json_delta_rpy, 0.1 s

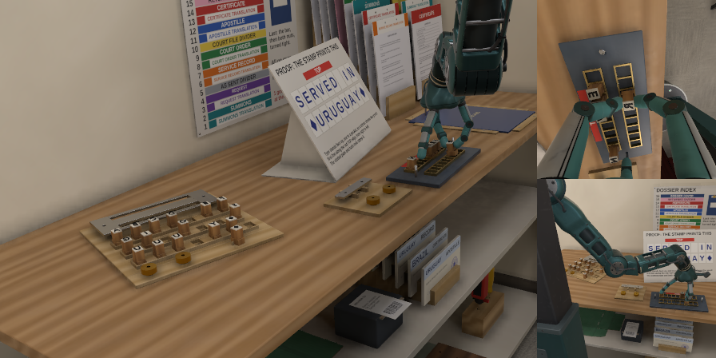R 330 -448 50, -10 -7 -99, -79 61 4, 80, tips 0 -13 152, 17 10 151, -98 57 135. Base. Camera -237 947 519, 59 -74 -34, -80 -60 -8

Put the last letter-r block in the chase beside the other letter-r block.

{"arm": {"position": {"x": 1.0, "y": 0.4, "z": -0.6}, "grip": 0.44}}
